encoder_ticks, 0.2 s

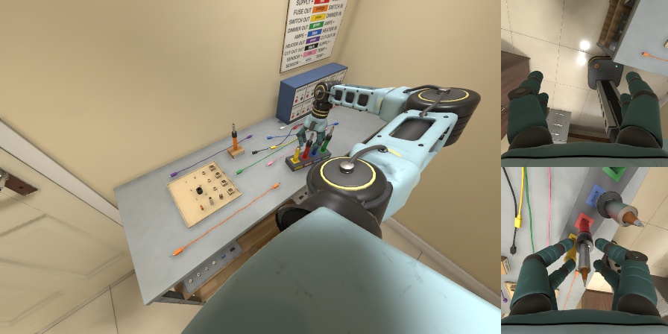R joints 72 112 -90 85 -77 77 -31, 242 -644 134, -1 10 -100, -100 -3 0, 28, tips 19 -22 131, 19 22 131, -19 22 131, -19 -22 131. L joints 136 67 -115 117 -67 98 -41, 391 268 328, 0 0 -100, 0 -100 0, 112, tips 19 66 131, 19 -66 131, -19 -66 131, -19 66 131. Torso joints 722. Base. Head -52 50. Camera 100 -62 619, 40 -51 -76, -78 -62 0
2863,3324,1025,3015,1176,2921,1692,28,19,-22,131,19,22,131,-19,22,131,-19,-22,131,3590,2805,739,3384,1288,3159,1577,112,19,66,131,19,-66,131,-19,-66,131,-19,66,131,722,0,0,2048,1461,2611

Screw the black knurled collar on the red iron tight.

2895,3321,1008,3016,1146,2950,1464,22,19,-18,131,19,17,131,-19,17,131,-19,-17,131,3590,2805,739,3385,1288,3159,1577,112,19,66,131,19,-66,131,-19,-66,131,-19,66,131,722,0,0,2048,1462,2612
